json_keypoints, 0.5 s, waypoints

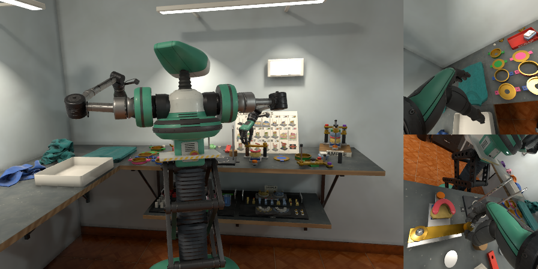R 363 -410 105, 1 1 -100, -56 83 0, 17, tips 15 32 123, 25 63 125, 6 65 125, -10 42 57, -22 41 51. L 398 333 336, 0 1 -100, -100 -1 0, 96, tips 15 12 123, 21 -106 124, 4 -106 125, -13 -107 122, -28 -104 102. Base. Camera -1461 141 523, 97 -14 -19, -15 -99 -3
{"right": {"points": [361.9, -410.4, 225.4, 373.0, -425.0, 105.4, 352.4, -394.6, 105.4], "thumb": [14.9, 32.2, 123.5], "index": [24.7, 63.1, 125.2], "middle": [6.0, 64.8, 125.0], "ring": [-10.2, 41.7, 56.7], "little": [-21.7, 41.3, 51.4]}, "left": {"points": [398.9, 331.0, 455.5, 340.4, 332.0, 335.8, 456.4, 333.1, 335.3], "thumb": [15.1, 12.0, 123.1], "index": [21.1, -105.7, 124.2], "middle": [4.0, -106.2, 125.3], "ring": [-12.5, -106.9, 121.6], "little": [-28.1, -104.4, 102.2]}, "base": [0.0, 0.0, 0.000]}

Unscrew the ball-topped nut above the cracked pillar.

{"right": {"points": [360.7, -408.9, 226.6, 372.3, -410.4, 106.7, 350.9, -406.5, 106.6], "thumb": [16.2, 49.0, 117.5], "index": [22.5, 52.0, 121.5], "middle": [5.8, 54.2, 121.0], "ring": [-10.5, 41.8, 56.8], "little": [-21.2, 41.1, 51.4]}, "left": {"points": [398.5, 330.9, 455.5, 340.0, 331.8, 335.8, 456.0, 332.9, 335.3]}, "base": [0.0, -0.2, 0.000]}
